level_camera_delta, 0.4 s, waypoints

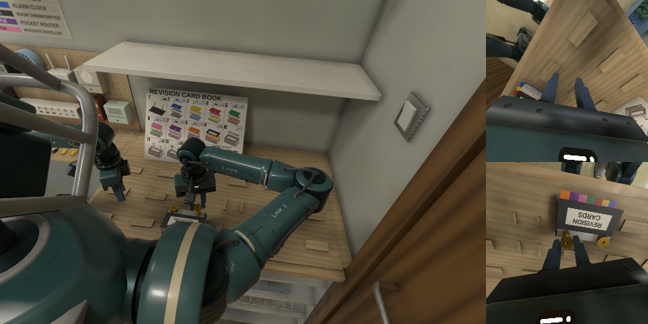R -107 597 478, 0 100 0, -96 0 -27, 24. L -343 579 500, 0 100 0, -35 0 94, 32. Base. Camera 700, 4 65 76, 100 -6 0

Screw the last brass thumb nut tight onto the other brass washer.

R502510496500500500492 L500500500 B499499500
